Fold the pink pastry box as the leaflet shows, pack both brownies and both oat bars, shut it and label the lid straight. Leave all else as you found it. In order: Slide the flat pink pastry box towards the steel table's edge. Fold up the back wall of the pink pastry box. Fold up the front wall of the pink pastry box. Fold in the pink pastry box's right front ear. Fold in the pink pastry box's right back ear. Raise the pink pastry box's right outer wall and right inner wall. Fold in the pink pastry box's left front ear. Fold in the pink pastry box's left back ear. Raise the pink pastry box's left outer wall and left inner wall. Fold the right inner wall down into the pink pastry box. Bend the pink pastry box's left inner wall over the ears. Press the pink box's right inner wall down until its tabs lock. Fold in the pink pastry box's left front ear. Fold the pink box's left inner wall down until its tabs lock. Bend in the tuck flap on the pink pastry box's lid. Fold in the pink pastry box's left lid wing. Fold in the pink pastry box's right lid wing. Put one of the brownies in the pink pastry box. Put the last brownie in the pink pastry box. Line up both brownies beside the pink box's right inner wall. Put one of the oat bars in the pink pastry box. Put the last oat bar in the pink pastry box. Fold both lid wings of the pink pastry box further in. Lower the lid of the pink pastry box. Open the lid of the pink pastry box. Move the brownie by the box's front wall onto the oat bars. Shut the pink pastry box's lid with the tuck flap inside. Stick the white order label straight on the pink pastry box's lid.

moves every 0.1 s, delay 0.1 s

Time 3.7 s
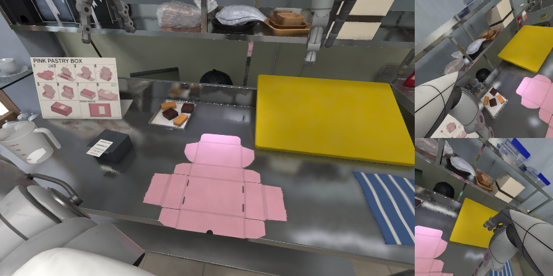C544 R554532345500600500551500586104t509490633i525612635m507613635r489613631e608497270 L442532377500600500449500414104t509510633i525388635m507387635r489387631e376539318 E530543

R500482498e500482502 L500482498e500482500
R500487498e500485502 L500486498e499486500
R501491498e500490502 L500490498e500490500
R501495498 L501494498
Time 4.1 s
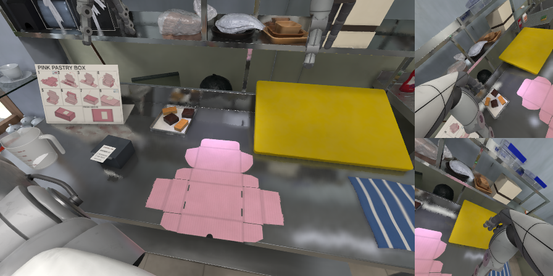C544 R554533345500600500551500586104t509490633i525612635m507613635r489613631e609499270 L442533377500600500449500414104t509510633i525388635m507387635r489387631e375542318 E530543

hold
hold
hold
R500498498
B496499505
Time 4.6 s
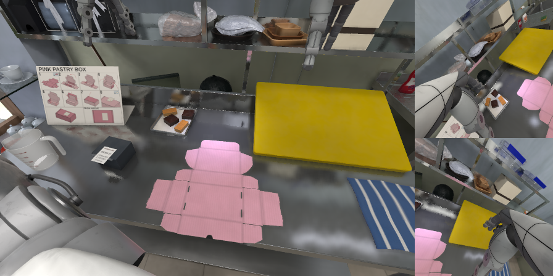C544 R554533345500600500551500586104t509490633i525612635m507613635r489613631e609499270 L442533377500600500449500414104t509510633i525388635m507387635r489387631e375542318 E530543

B487498516
B475495533
B463492548
B453489561
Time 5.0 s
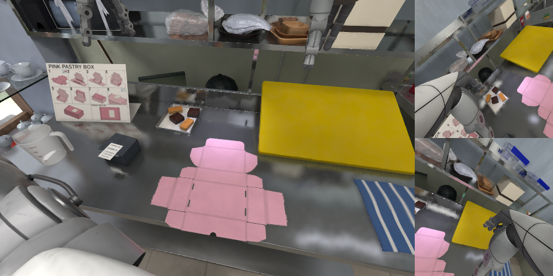C544 R553534344500600499551501586104t509490633i525612635m507613635r489613631e605498268 L442534376499600499449499414104t509510633i525388635m507387635r489387631e371542311 E530543

B446487569
B443486573
B444486571
B449487567
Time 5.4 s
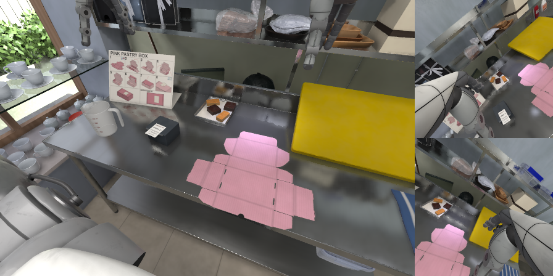C544 R554533344500600500551500586104t509490633i525612635m507613635r489613631e610499270 L442533377500600500449500414104t509510633i525388635m507387635r489387631e376542318 E530543

B457489557
B466492545
B478496528
B491499512
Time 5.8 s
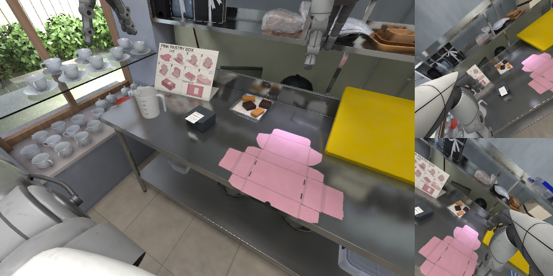C544 R554533345500600500551500586104t509490633i525612635m507613635r489613631e609499272 L443533378500600500449500414104t509510633i525388635m507387635r489387631e375541318 E530543

hold
hold
hold
hold
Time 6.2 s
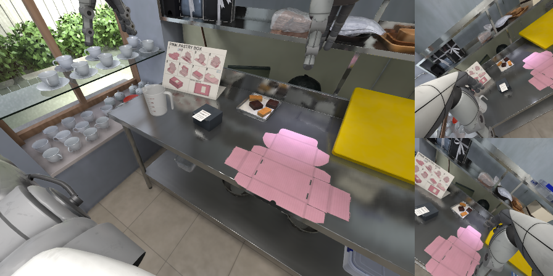C544 R554534345500600499551501586104t509490633i525612635m507613635r489613631e608499269 L443534378500600499449499414104t509510633i525388635m507387635r489387631e375541317 E530543

hold
hold
hold
hold
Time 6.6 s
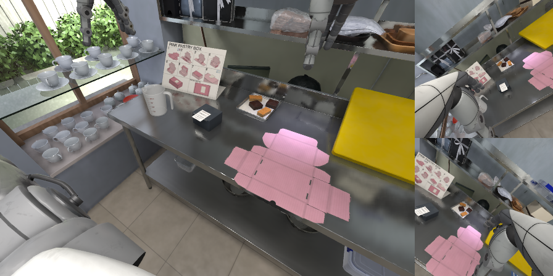C544 R554533345500600500551500586104t509490633i525612635m507613635r489613631e609499270 L442533377500600500449500414104t509510633i525388635m507387635r489387631e376542318 E530543

E497501
E478504
R499498496 E448509
E416514
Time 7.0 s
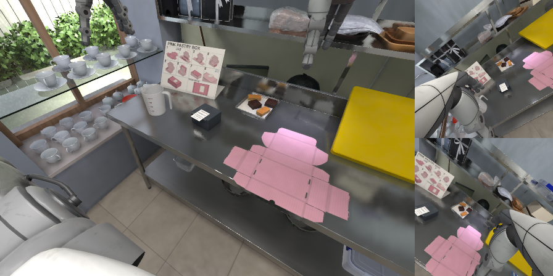C544 R549533347500600500548500588104t509490633i525612635m507613635r489613631e607499274 L437533375500600500452500412104t509510633i525388635m507387635r489387631e372541313 E528544

E398518
E401517
E426513
hold
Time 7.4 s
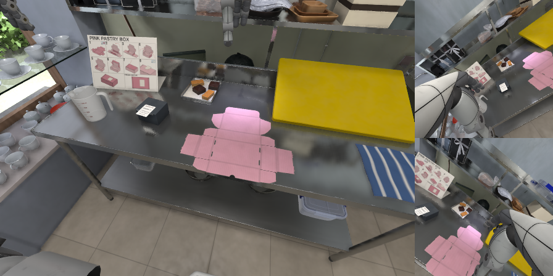C548 R507532356500600500516500599104t509490633i525612635m507613635r489613631e586497308 L391532345500600500484500401104t509510633i525388635m507387635r489387631e352540265 E509547

hold
hold
hold
hold
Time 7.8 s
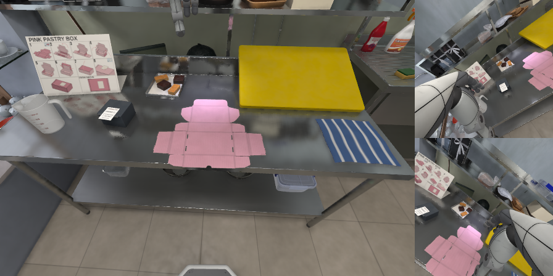C549 R488531356500600500501500600104t509490633i525612635m507613635r489613631e573497319 L376531328500600500499500400104t509510633i525388635m507387635r489387631e348540243 E500549

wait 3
Lr499511501
Lr499545493
Li501500500r500563468
Lr501551444
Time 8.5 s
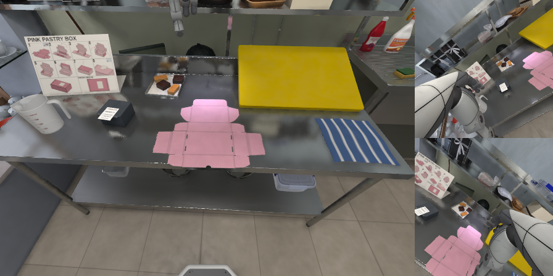C549 R488531356500600500501500600104t509490633i525612635m507613635r489613631e573497319 L376531328500600500499500400104t509510633i525388635m507387635r488407632e348540243 E500549

Lr502522452
hold
Lr500499492
hold
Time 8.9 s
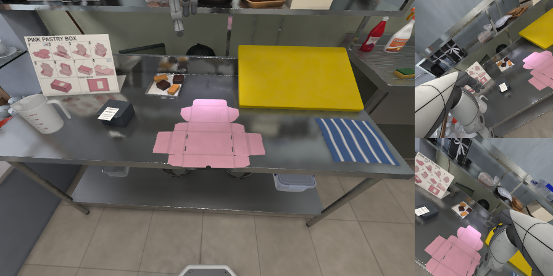C549 R488531356500600500501500600104t509490633i525612635m507613635r489613631e573497319 L376531328500600500499500400104t509510633i526388635m507387635r489457573e348540243 E500549

L501500499r500500499
L498504504501500498500
L493513512502501496500e498516504
L488524521502502493500e498526510
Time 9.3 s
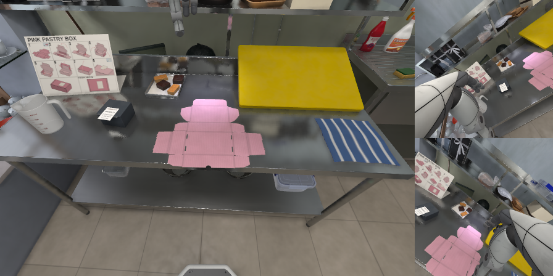C549 R488531356500600500501500600104t509490633i525612635m507613635r489613631e573497320 L375533329502600501499501400104t509510633i526388635m507387635r489457571e347542244 E500549

L486536532503502491500e499535516
L486548542504503490500e501545520
L491561552505504490500e505554527
L502573560506506490500e510558533
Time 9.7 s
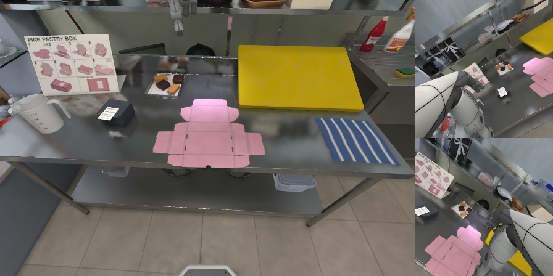C549 R488531356500600500501500600104t509490633i525612635m507613635r489613631e573497319 L369549344515599504495505400104t509510633i526388635m507387635r489457571e348559252 E500549

L517583568506507491500e517561540
L535590573506509493500e525561547
L555593574506512495500
L576592572507514498500
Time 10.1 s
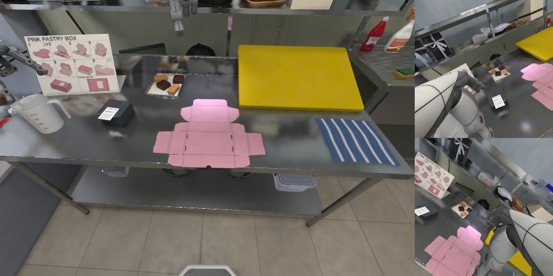C549 R488531356500600500501500600104t509490633i525612635m507613635r489613631e574497319 L376579369527596507487511401104t509510633i526388635m507387635r489457571e354577264 E500549

L594586567508516502500e549549556
L608576558509518504500e553539554
L615564546510519506500e556531550
L615552535511519507500e557525545
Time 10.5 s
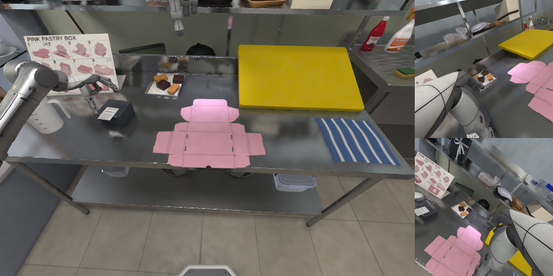C549 R488531356500600500501500600104t509490633i525612635m507613635r489613631e573496319 L417618398528596508461519410104t509510633i526388635m506387635r489457571e378599291 E500549

R501499498 L609540524512518507500e553518538
L596530515511516507500e547512531
L578520508510514506500e539508524
L558513503508511504500e530505517
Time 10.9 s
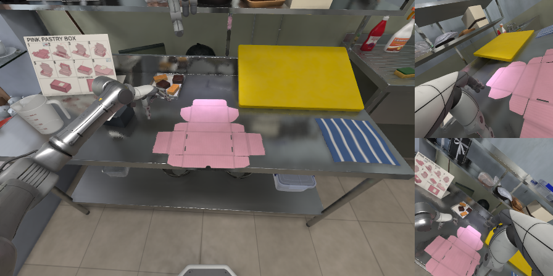C549 R488531356500600500501500600104t509490633i525612635m507613635r489613631e573497319 L454633408522596515440525424104t509510633i526388635m506387635r489457571e393604302 E500549

L535506500505506502500e519503510
L515501499
L504499499501501500500
hold
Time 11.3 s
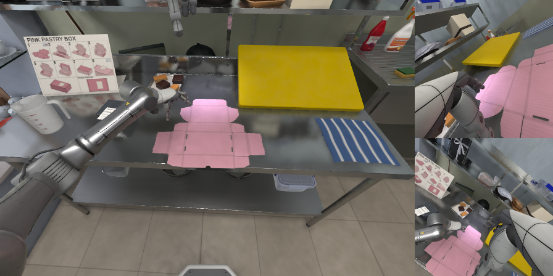C549 R488531356500600500501500600104t509490633i525612635m507613635r489613631e572497319 L470637409519596519432527432104t509510633i526388635m506387635r489457571e401605306 E500549

L500499499
hold
Rr500499500
Rr499481501
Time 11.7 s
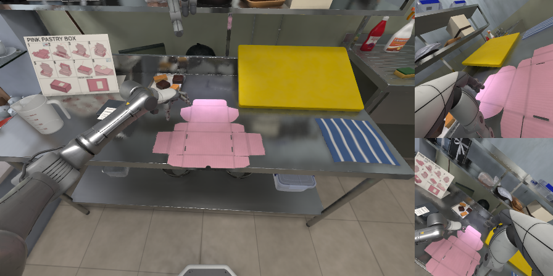C549 R488531356500600500501500600104t509490633i525612635m507613635r489613631e573497319 L470637409520596519431528433104t509510633i526388635m506387635r489457571e401605306 E500549

Rr499449488
Ri501500500r500435456
Rr501456447
Rr502485461
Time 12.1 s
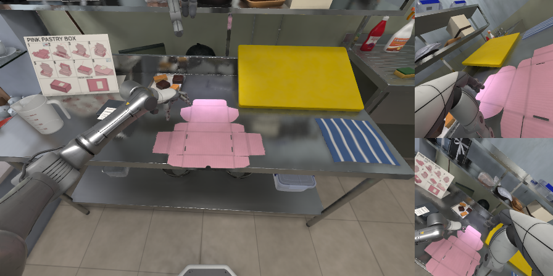C549 R488531356500600500501500600104t509490633i525612635m507613635r488557614e573497319 L470637409520596519431528433104t509510633i526388635m506387635r489457571e401605306 E500549

hold
Rr501500493
Rr500501495
R500500498
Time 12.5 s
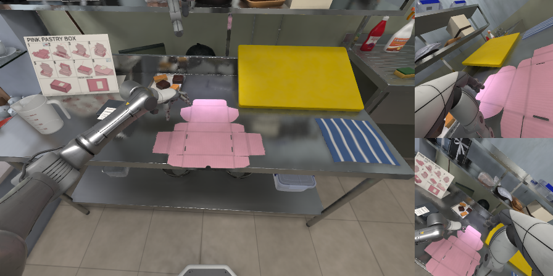C549 R488531356500600500501500600104t509490633i526612635m507613635r490543574e573497319 L470637409520596519431528433104t509510633i526388635m506387635r489457571e401605306 E500549

R498502495498500502500
R495506492495499505500
R492509488491499507500e502511506
R489512484487499509500e502513507
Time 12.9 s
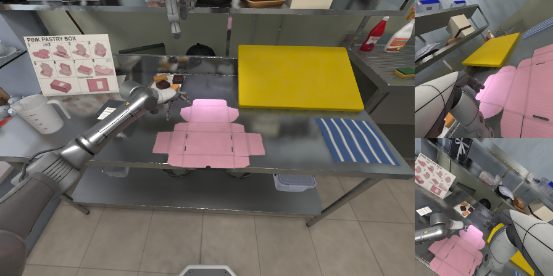C549 R486532354497600497500503600104t509490633i526612635m507613635r489543571e573498320 L470637409520596519431528433104t509510633i526388635m506387635r489457571e401605306 E500549

R485513479484499512500e503516508
R482513474481500515500e504521510
R480510470477501517500e505525511
R479506467473502519500e505528512
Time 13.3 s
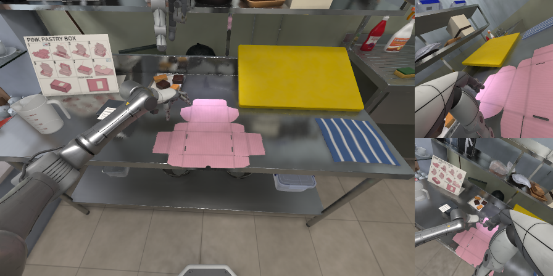C549 R479538345482595476497524597104t509490633i526612635m507613635r489543571e574503322 L470637409520596519431528433104t509510633i526388635m506387635r489457571e401605306 E500549

R478500465469503521500e506532513
R479492464465504522500e507535513
R480483466460506523500e508539512
R483473472456508523500e508542511
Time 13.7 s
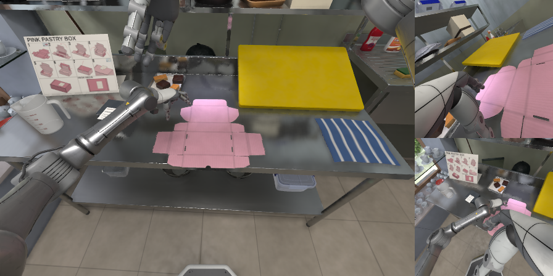C549 R469537331456569442489560580104t509490633i526612635m507613635r489543571e576514327 L470637409520596520431528433104t509510633i526388635m506387635r489457571e401605306 E500549

R488464480452510523500e510546510
R494456492448511522500e509549509
R501450507443511521500e509552507
R508449525439511519500e508555505
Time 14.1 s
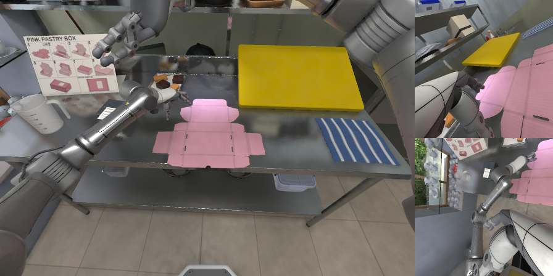C549 R462521322434506425472591531104t509490633i526612635m507613635r489543571e579530331 L470637409520596520431528433104t509510633i526388635m506387635r489457571e401605306 E500549

R516453544436510518500e509555502
R525461561433509516500e509557499
R533476578430507514500e510559495
R539494590428504514500e510558492
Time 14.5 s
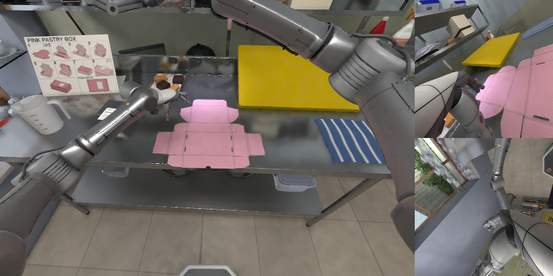C549 R469497344434431472448570450104t509490633i526612635m507613635r489543571e584556331 L470637409520596519431528433104t509510633i526388635m506387635r489457571e401605306 E500549

R544515598426501514500e510557489
R546539599426498514500e509558486
R547561595426495515500e507558483
R544582586427492516500e507556479
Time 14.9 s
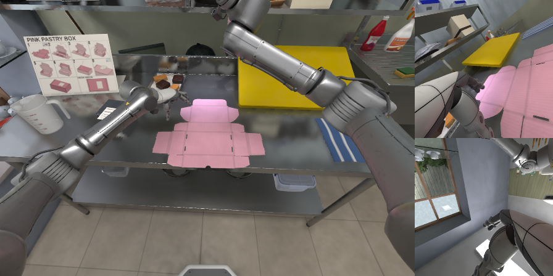C549 R484503381445427541442497419104t509490633i526612635m506613635r489543571e588572327 L470637409520596519431528433104t509510633i526388635m506387635r489457571e401605306 E500549

R541598573429489518500e506553477
R536610557431488519500e507550475
R535609541439492512500e513540475
R536586525456500495500e522521479
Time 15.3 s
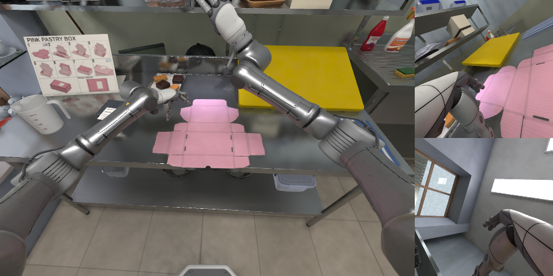C549 R502549417445489583467412467104t509490633i526612635m506613635r489543571e594596315 L470637409520596519431528433104t509510633i526388635m506387635r489457571e401605306 E500549

R539559512473504480500
R539542503482503473500e530494488
R537543497483501474500e526493490
R531552494480499478500e518497492
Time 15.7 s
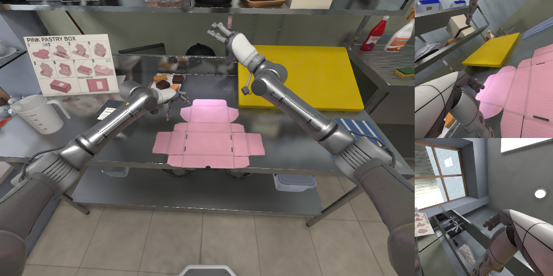C549 R516574422450530581448415500104t509490633i526612635m506613635r489543571e603598310 L470637409520596520431528433104t509510633i526388635m506387635r489457571e401605306 E500549

R525566493474499484500e508504492
R520570490471499489500e499510494
R518568486471500491500e496512494
R516561482473500492500e495512495
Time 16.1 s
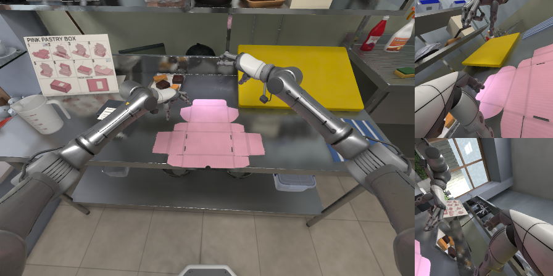C549 R528605418461570560428436527104t509490633i526612635m506613635r489543571e607601305 L470637409520596519431528433104t509510633i526388635m506387635r489457571e401605306 E500549

R516552480476500493500e495510496
R514544480479500494500e495509497
R513537482482500496500e496507497
R510529483485500496500e496505499
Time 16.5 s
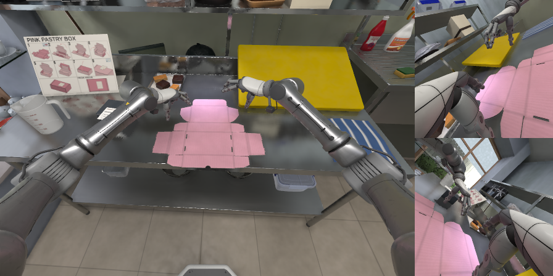C549 R534625410467587537424452544104t509490633i526612635m506613635r489543571e607605303 L470637409520596519431528433104t509510633i526388635m506387635r489457571e401605306 E500549

R508522486488500497500e496504499
R506515489492500498500e496503500
R503508493495500499500e496501501
hold
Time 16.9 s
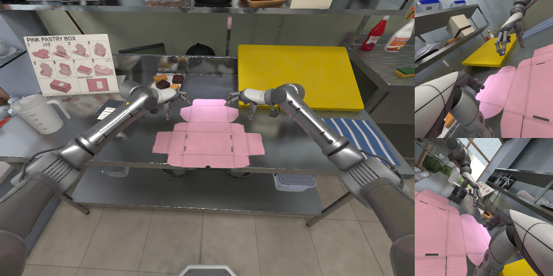C549 R538635404470593521422464552104t509490633i526612635m506613635r489543571e606607301 L470637409520596519431528433104t509510633i526388635m506387635r489457571e401605306 E500549

hold
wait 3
R500498498
hold
R500498498
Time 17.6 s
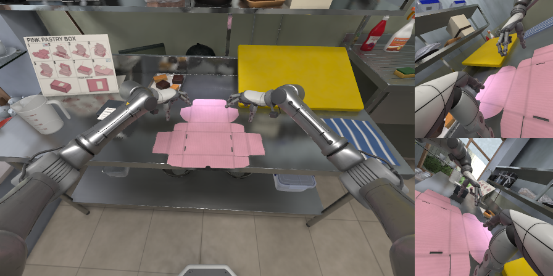C549 R538636403471594519422465552104t509490633i526612635m506613635r489543571e606607301 L470638409520596519431528433104t509510633i526388635m506387635r489457571e401605306 E500549

hold
hold
R499511498 L501511498
R498523497500499500500 L501523497
R498528496 L502528497
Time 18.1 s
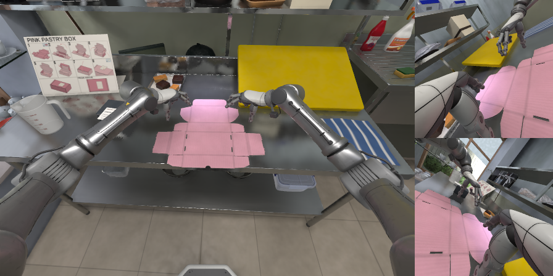C549 R538639403471594519422465552104t509490633i526612635m506613635r489543571e605609301 L470641409520596519431528433104t509510633i526388635m506387635r489457571e402607305 E500549

R499524497500499499500 L501524497
R498519496 L501519497
R498513496 L501513497
R495506494500498500500 L505506494500501501500
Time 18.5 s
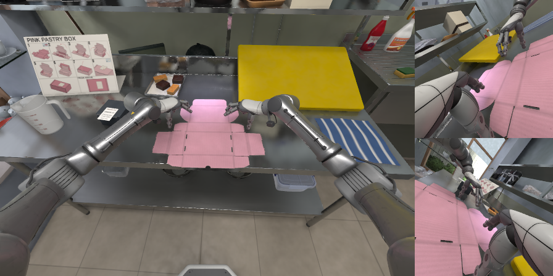C549 R538648402471594519421466551104t509490633i526612635m506613635r489543571e603611299 L470650408520596519431528433104t509510633i526388635m506387635r489457571e403610304 E500549

R493502490500496499500 L507502491499502501500
R493500486499494499500 L506500488498503501500
R496500481499492498500 L503500485498504502500
R497500471499488498500 L502501477498506503500
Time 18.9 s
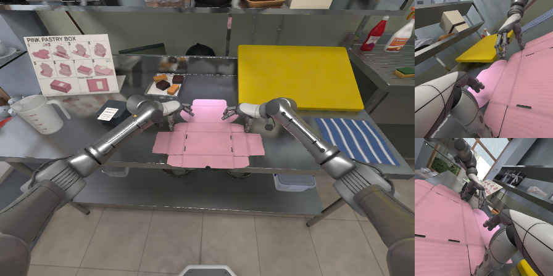C549 R535650399471594517418467547104t509490633i526612635m506613635r489543571e603612299 L472652405519597518429526434104t509510633i526388635m507387635r489457571e403611303 E500549

R496500461498485497500 L503501468497507503500
R496500456498485497500 L502501464497506503500
R497500458499487497500 L502500466498505502500
R498500469499492498500 L501500476
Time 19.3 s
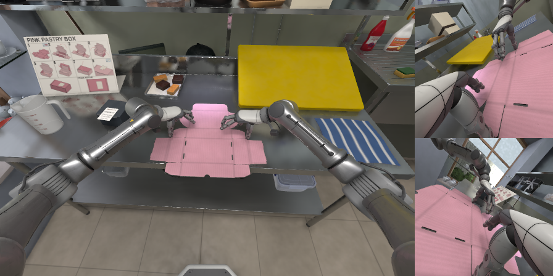C549 R534650385473596510410471532104t509490633i526612635m506613635r489543571e608612295 L473652394516598513423521440104t509510633i526388635m507387635r489457571e398611299 E500549

R500498483 L500498486
R503490495 L498490496
R505482502499499501500 L497482499499501500500
R502482503500497501500 L505484483499502501500
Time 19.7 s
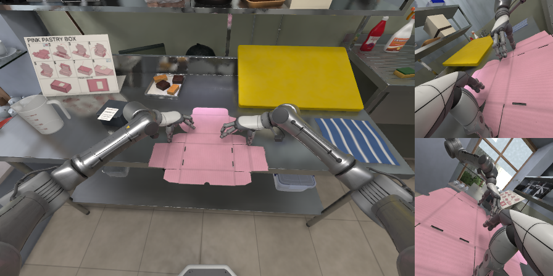C549 R534650377474596508407473526104t509490633i526612635m506613635r489543571e612612292 L473651387515598512421519441104t509510633i526388635m507387635r489457571e395612296 E500549

R498488500500494501500 L514494462498503503500
R496491499500492502500 L519499450498503504500
R496491499500492502500 L520499448498503504500
R497492499500492502500 L520501448497503503500
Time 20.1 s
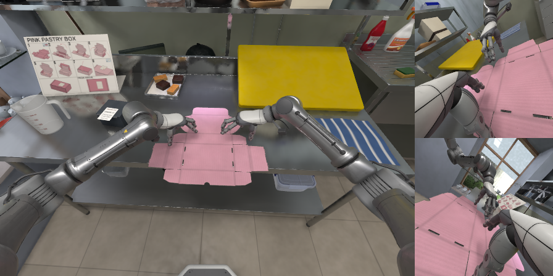C549 R534644377472596506406471519104t509490633i526612635m506613635r489543571e612609295 L477647375512599510419516444104t509510633i526388635m506387635r489457571e392613293 E500549

R497491500500492501500 L521501449497504503500
R497492500500492501500 L521500449497504503500
R496492500500492502500 L521500449497504504500
R497492499500492502500 L520501448497503504500
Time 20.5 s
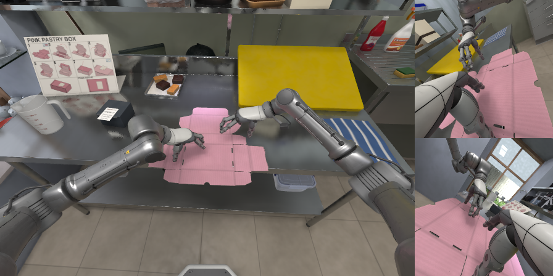C549 R532641378469595502405469507104t509490633i526612635m506613635r489543571e609606300 L486648352507600506415509447104t509510633i526388635m506387635r489457571e392619285 E500549

R497492499500492502500 L521500448497503503500
R497491499500492501500 L520500448497503503500
R497492499500492501500 L519499452497504503500
L512499469
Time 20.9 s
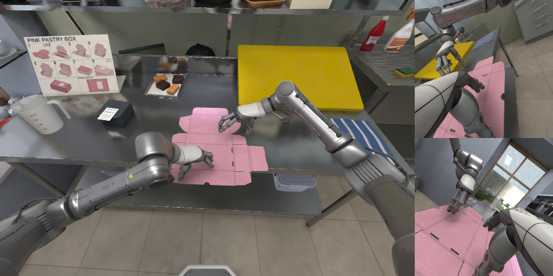C549 R531638377466594499406466497104t509490633i526612635m506613635r489543571e607604303 L493648333503600503413504450104t509510633i526388635m506387635r489457571e395624282 E500549

R499498500 L505500488499501501500
R499499499500500500500
hold
R500499500t501504501i500498501m500498500 L499499499
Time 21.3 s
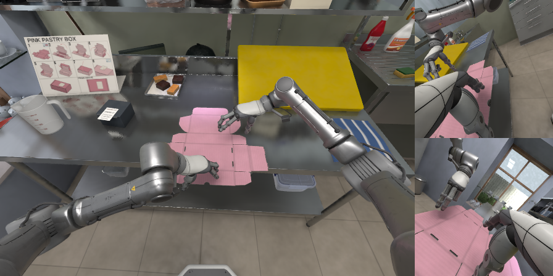C549 R530637378466594497406466493104t509490633i526612635m506613635r489543571e606603305 L496648326501600501412501452104t509510633i526388635m506387635r489457571e397626281 E500549

R500499505500499500500t501507501i500494501m500495500
R499499510501498501500t501509500i500491500m500492500
R500500511502498504500t502510500i500492499m500490500
R502500508503498506500t502510500m500490500
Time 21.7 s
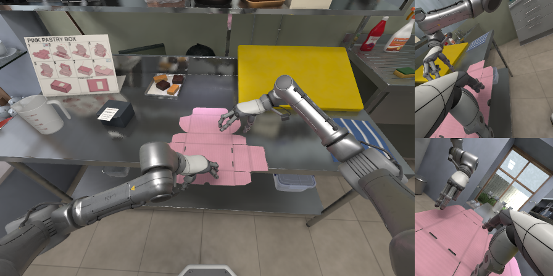C549 R530637381465594497407465491089t510499634i526603637m506606635r489543571e603602307 L496648326501600501412501452104t509510633i526388635m506387635r489457571e397626281 E500549

R504500506505497508500t502510500i500495499m500489500
R505500507506496510500t502510500i500493500m500489500
R506501508507495513500t502511500i500490500m500489500
R507502508507495515500t501504500i500490500m500495500
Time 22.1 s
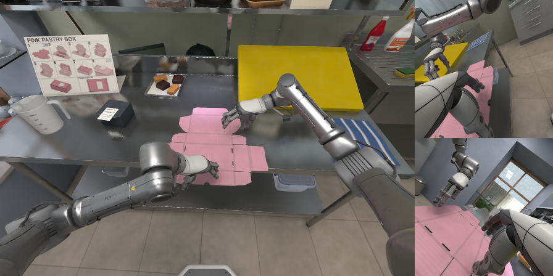C549 R531637384455589501412456485068t512510634i526596635m506593635r489543571e601603308 L496648326501600501412501452104t509510633i526388635m506387635r489457571e397626281 E500549

R506502507507495514500t500503500i500495500m500495500
R506503506507496512500t500502500i500495500m500496500
R504503504506497510500t500503500i500498500m500498500 L500499499
R504505503505497508500t501515498i499492499m500493498r500500498
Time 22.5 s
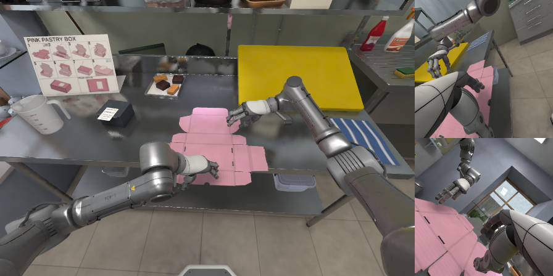C549 R533638387438578506423441474054t513516634i526587635m506585635r489543571e596604309 L496648325501600501412501452104t509510633i526388635m506387635r489457571e397626281 E500549

R503506503504497506500t500501500i500498500m500499500r499500500
R502507502503498505500r500500501 L500501499
R501507501502499504500 L501508500
R500508499501499503500 L502515500500499500500
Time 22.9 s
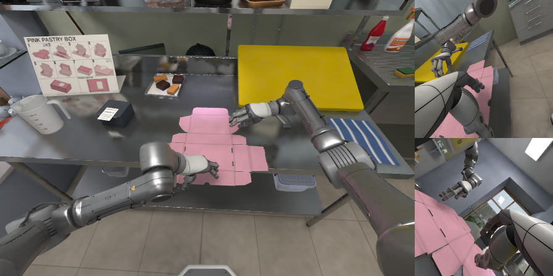C549 R535640389430571508431436468046t514520634i525583635m506583635r489543571e592603313 L496648326501600501412501452104t509510633i526388635m506387635r489457571e397626281 E500549

R500511498 L502517500
R499513498 L501515500
R497514497501500500500 L501513499
R497513497 L500512499
